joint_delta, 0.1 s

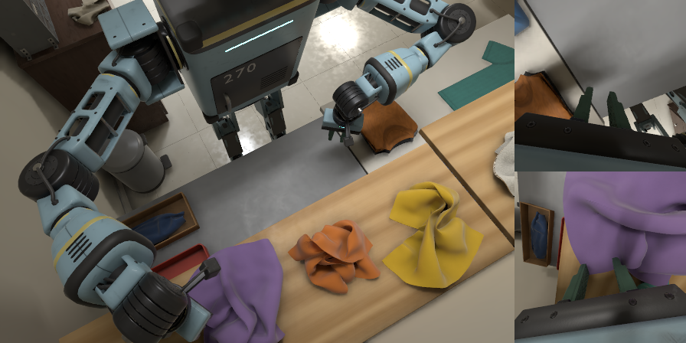R joints 112 48 -86 72 92 -104 -94, 543 -387 394, 0 -1 -100, 88 48 0, 42. L joints 83 46 -100 133 63 -82 49, 282 171 130, 0 0 -100, -65 -76 0, 26. Torso joints 500. Base. Camera 610 -234 1045, -35 13 -93, 47 88 -6

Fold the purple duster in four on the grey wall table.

R498499498499500500500494 L502500501501501499500500 B500500500
